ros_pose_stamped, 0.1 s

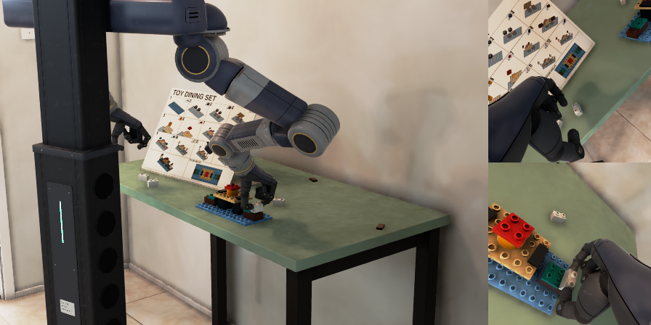R 338 -191 796, 0 -1 -100, 96 -29 0, 16, tips 17 25 107, 18 67 108, 6 45 63, -10 42 56, -22 42 51. L 381 290 888, 0 0 -100, -82 58 0, 25, tips 16 -19 106, 16 -74 108, 7 -44 74, -10 -40 66, -21 -39 59. Base. Camera -1294 -1235 1413, 81 54 -24, 55 -83 -1
right_pose: {position: {x: 0.3382, y: -0.1914, z: 0.7961}, orientation: {x: 0.803, y: 0.596, z: -0.003, w: 0.003}}
right_gripper: {position: 0.0157}
right_thumb: {thumb_x: 0.0173, thumb_y: 0.0252, thumb_z: 0.1067}
right_index: {index_x: 0.0176, index_y: 0.0673, index_z: 0.1082}
right_middle: {middle_x: 0.0061, middle_y: 0.0445, middle_z: 0.0629}
right_ring: {ring_x: -0.0104, ring_y: 0.0425, ring_z: 0.0557}
right_little: {little_x: -0.0220, little_y: 0.0415, little_z: 0.0508}
left_pose: {position: {x: 0.3812, y: 0.2899, z: 0.8881}, orientation: {x: 0.460, y: -0.888, z: 0.001, w: 0.002}}
left_gripper: {position: 0.0249}
left_thumb: {thumb_x: 0.0163, thumb_y: -0.0192, thumb_z: 0.1061}
left_index: {index_x: 0.0163, index_y: -0.0743, index_z: 0.1078}
left_middle: {middle_x: 0.0066, middle_y: -0.0439, middle_z: 0.0737}
left_ring: {ring_x: -0.0097, ring_y: -0.0400, ring_z: 0.0658}
left_little: {little_x: -0.0212, little_y: -0.0385, little_z: 0.0593}
base: {forward: 0.0000, left: 0.0000, turn_left: 0.000}

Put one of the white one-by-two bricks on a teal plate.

right_pose: {position: {x: 0.3380, y: -0.1920, z: 0.7912}, orientation: {x: 0.803, y: 0.596, z: -0.004, w: 0.003}}
right_gripper: {position: 0.0007}
right_thumb: {thumb_x: 0.0179, thumb_y: 0.0343, thumb_z: 0.1035}
right_index: {index_x: 0.0186, index_y: 0.0574, index_z: 0.1043}
right_ring: {ring_x: -0.0106, ring_y: 0.0427, ring_z: 0.0554}
right_little: {little_x: -0.0213, little_y: 0.0407, little_z: 0.0514}
left_pose: {position: {x: 0.3813, y: 0.2898, z: 0.8882}, orientation: {x: 0.460, y: -0.888, z: 0.001, w: 0.002}}
left_gripper: {position: 0.0254}
left_thumb: {thumb_x: 0.0162, thumb_y: -0.0192, thumb_z: 0.1065}
left_index: {index_x: 0.0161, index_y: -0.0741, index_z: 0.1077}
left_middle: {middle_x: 0.0066, middle_y: -0.0439, middle_z: 0.0738}
left_ring: {ring_x: -0.0098, ring_y: -0.0399, ring_z: 0.0658}
left_little: {little_x: -0.0208, little_y: -0.0386, little_z: 0.0591}
base: {forward: -0.0001, left: 0.0000, turn_left: 0.000}
